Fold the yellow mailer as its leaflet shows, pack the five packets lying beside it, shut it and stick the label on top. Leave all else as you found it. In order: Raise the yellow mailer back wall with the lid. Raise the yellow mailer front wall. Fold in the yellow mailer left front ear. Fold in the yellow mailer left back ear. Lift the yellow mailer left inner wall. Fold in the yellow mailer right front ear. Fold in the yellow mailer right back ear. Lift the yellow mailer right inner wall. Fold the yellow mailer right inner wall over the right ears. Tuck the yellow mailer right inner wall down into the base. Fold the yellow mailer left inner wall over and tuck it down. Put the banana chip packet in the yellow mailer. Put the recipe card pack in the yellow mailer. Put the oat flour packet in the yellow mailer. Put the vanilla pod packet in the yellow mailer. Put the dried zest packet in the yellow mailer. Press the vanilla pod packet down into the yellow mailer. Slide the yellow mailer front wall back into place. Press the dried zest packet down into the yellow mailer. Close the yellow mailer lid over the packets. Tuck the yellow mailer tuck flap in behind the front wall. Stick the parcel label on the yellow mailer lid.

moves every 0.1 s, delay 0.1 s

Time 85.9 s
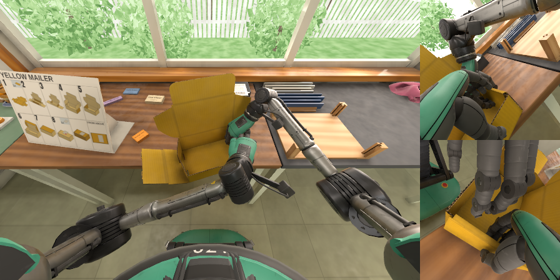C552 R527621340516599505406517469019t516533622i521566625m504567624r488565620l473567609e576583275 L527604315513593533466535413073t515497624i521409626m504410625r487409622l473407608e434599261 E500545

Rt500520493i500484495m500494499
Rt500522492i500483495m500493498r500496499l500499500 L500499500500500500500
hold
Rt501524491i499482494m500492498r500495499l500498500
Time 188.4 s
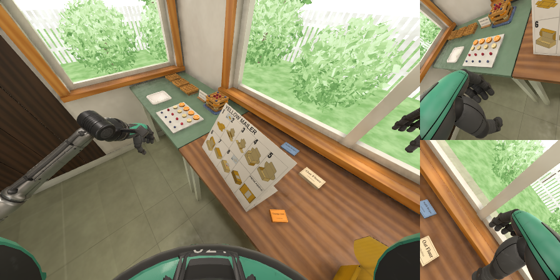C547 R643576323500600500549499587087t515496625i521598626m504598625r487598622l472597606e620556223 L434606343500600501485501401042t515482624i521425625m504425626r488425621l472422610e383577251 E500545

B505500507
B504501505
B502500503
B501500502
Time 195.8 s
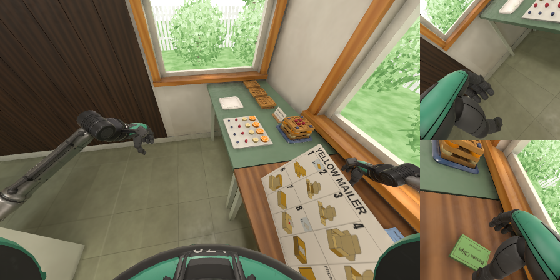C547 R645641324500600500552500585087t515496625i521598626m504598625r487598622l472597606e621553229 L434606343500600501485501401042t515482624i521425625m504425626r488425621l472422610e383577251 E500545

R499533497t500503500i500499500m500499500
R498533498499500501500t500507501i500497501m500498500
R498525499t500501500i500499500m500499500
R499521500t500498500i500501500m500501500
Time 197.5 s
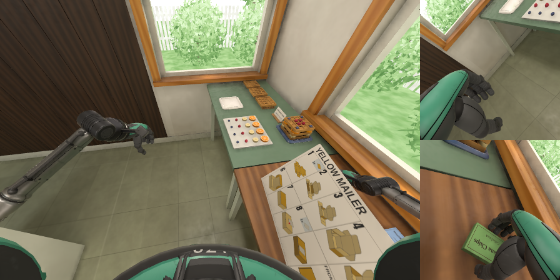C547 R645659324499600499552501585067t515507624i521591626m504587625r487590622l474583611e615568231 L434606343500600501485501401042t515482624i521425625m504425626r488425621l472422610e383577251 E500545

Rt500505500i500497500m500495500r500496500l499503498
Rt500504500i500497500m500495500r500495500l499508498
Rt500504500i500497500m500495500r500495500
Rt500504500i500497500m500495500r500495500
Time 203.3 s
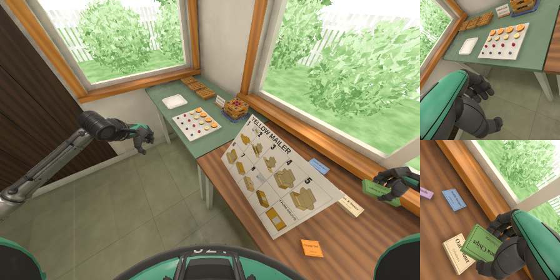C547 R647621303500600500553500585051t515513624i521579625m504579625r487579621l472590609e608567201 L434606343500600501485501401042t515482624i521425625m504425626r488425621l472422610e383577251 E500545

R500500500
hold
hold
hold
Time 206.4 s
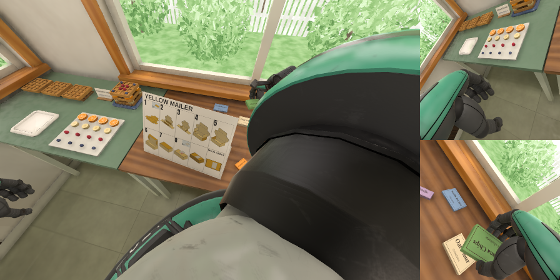C555 R567619384500600500487500599051t515513624i521579625m504579625r487579621l472590609e601565281 L376603281500600501551501414042t515482624i521425625m504425626r488425621l472422610e395574177 E460554

E627481
E601485
E566490
hold
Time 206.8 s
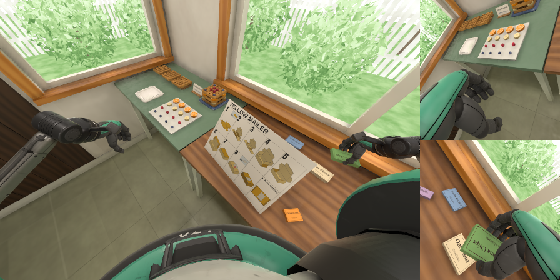C551 R638620320500600499543500590051t515513624i521579625m504579625r487579621l472590609e611566215 L421605336500600501496501400042t515482624i521425625m504425626r488425621l472422610e381576238 E493549

hold
hold
hold
hold
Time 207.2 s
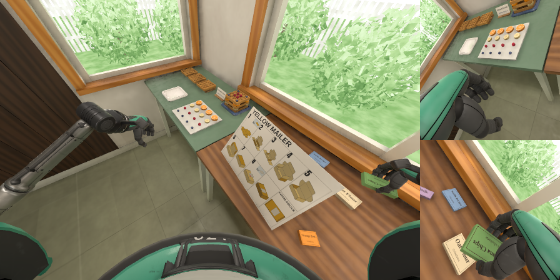C550 R647620302500600499553500585051t515513624i521579625m504579625r487579621l472590609e608566201 L434605344500600501484501401042t515482624i521425625m504425626r488425621l472422610e383576252 E500548

hold
R498498497
R486492482499496504500e486510486
R475486466497492507500i499492499r501499501e474517476
R471481458497488509500e471515474
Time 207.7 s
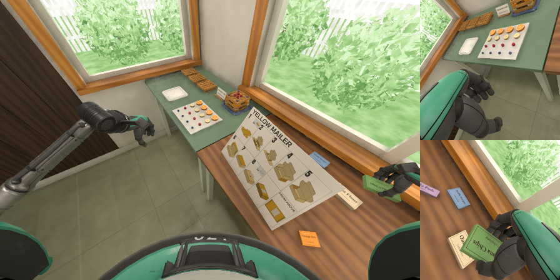C550 R643618297496600498550503587051t515513624i521579625m504579625r487579621l472590609e606568198 L434605344500600501484501401042t515482624i521425625m504425626r488425621l472422610e383576251 E500548

R472479456497485511500e473513478
R476477455497480513500e479508483
R480475456498476514500e484508491
R481472458501474513500e488505493
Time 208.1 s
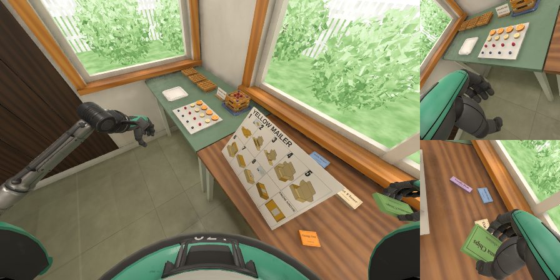C550 R631609278483598492525512596051t515513624i521579625m504579625r488579622l472590609e594574189 L435605344500600501484501401042t515482624i521425625m504425626r488425621l472422610e383576252 E500548

R480470459505473513500
R478469458509474511500
R476471457513477508500
R475478454516482504500e468502480
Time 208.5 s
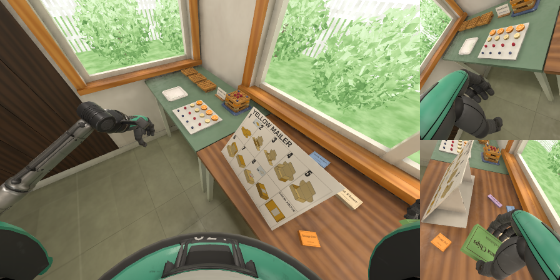C550 R622596260471596494486502599051t515513624i521579625m504579625r488579622l472590609e587575184 L434605344500600501484501401042t515482624i521425625m504425626r488425621l472422610e383576252 E500548

R475486450516486500500e458502478
R480497447514491497500e452504481
R486508445511494495500r500498499
R493516446508496494500
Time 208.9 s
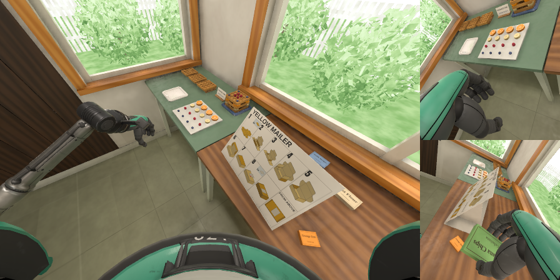C550 R612592239475596511469481593051t515513624i521579625m504579625r488579622l472590609e570577176 L435605344500600501484501401042t515482624i521425625m504425626r488425621l472422610e383576252 E500548

R500522448504498494500
R505526450501499494500e479503499
R508528451499498494500e487503501
R511529454498498494500
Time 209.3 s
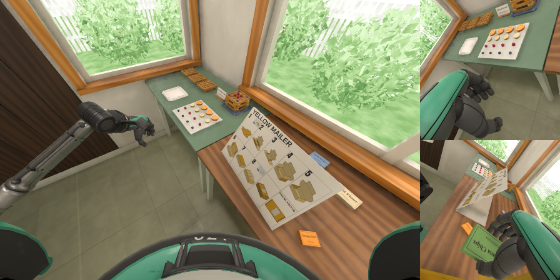C550 R613602217484597516464479591051t515513624i521579625m504579625r488578621l472590609e555578174 L435605344500600501484501401042t515482624i521425625m504425626r488425621l472422610e383576252 E500548

R514530455497498494500
R516531456496498494500
R517531457495498495500e509488492
R519532459494498495500
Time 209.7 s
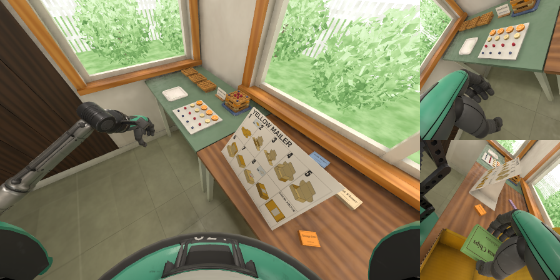C550 R619615198492599512460485591051t515513624i521579625m504579625r488578621l472590609e554577173 L435605344500600501484501401042t515482624i521425625m504425626r488425621l472422610e383576252 E500548

R520532459493498495500
R521532460493498495500
R520529463493498496500
R512518477495498497500
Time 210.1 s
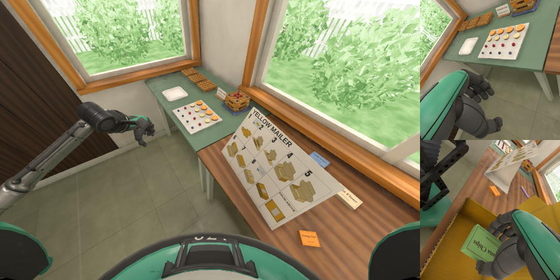C550 R628629180498600504458496590051t515513624i521579625m504579625r488578621l472590609e562573171 L435605344500600501484501401042t515482624i521425625m504425626r488425621l472422610e383576252 E500548

R504506492
hold
Ri500493500r499499500
R500503500
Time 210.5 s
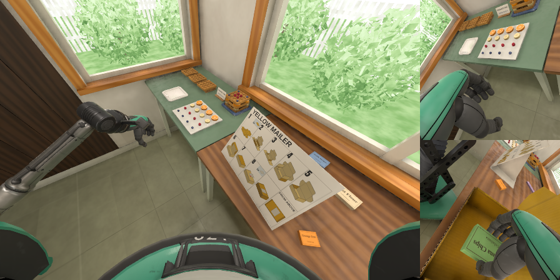C550 R630632176500600500456500590051t515513624i521579625m504579625r488578621l472590609e565572172 L435605344500600501484501401042t515482624i521425625m504425626r488425621l472422610e383576252 E500548

R501520500
R501538501
R501545501
R501543501
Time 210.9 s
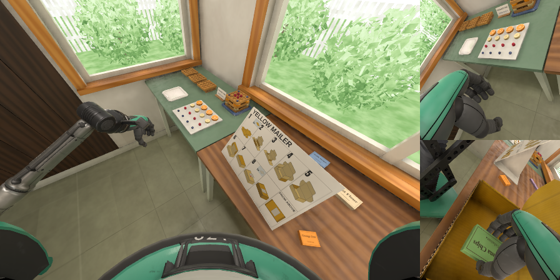C550 R630641176500600500456500590051t515513624i521579626m504579625r487579622l472590609e567575174 L435605344500600501484501401042t515482624i521425625m504425626r488425621l472422610e383576252 E500548

R500534501
R500523500
R500511500
R500503500
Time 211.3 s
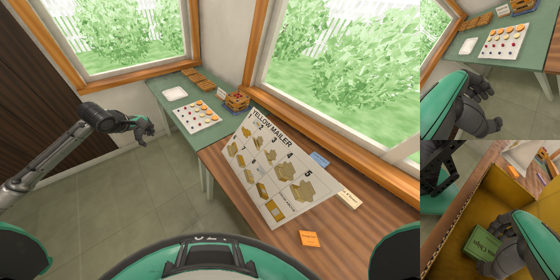C550 R630657176500600500456500590051t515513624i521579626m504579625r487579622l472590609e572578178 L435605344500600501484501401042t515482624i521425625m504425626r488425621l472422610e383576252 E500548

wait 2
Rt500509499i500494499
Rt500503500i500498500m500499500r500499500
Rt500499500i500501500m500501500r500501500
Rt500499500i500502500m500502500r500502500l500501499
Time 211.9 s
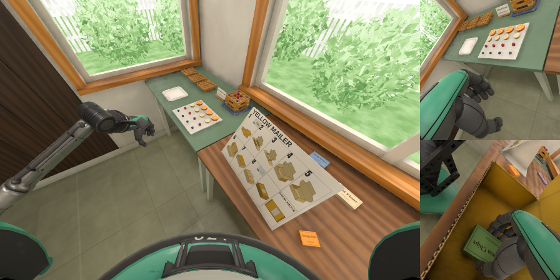C550 R630657176500600500456500590052t515512624i521579626m504579625r487579622l472590609e572579178 L435605344500600501484501401042t515482624i521425625m504425626r488425621l472422610e383576252 E500548

Rt500499500i500502500m500502500r500503500l500502499
Rt500498500i500502500m500503500r500503500l500504499
Rt500495500i500506500m500506500r500507500l499507497
Rt500492500i500509500m500509500r500510500l500508497
